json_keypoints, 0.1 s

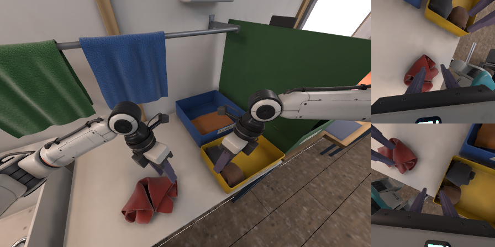R 362 -132 931, -9 19 -98, 63 -75 -20, 44. L 332 66 921, -10 -26 -96, -53 -80 27, 50. Base. Head 0 45. Camera 151 0 1358, 71 0 -71, 0 -100 0
{"right": {"points": [372.5, -155.1, 1047.8, 341.7, -108.1, 937.1, 382.0, -155.9, 924.0]}, "left": {"points": [344.0, 97.9, 1035.7, 313.2, 38.2, 930.2, 350.4, 94.7, 910.8]}, "base": [0.0, 0.0, 0.000], "head": [0.000, 0.787]}

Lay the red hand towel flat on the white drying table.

{"right": {"points": [347.2, -150.8, 1034.7, 313.2, -98.5, 927.3, 346.9, -150.1, 910.5]}, "left": {"points": [329.4, 102.2, 1026.3, 294.0, 41.5, 922.8, 327.2, 99.7, 901.3]}, "head": [0.002, 0.787]}
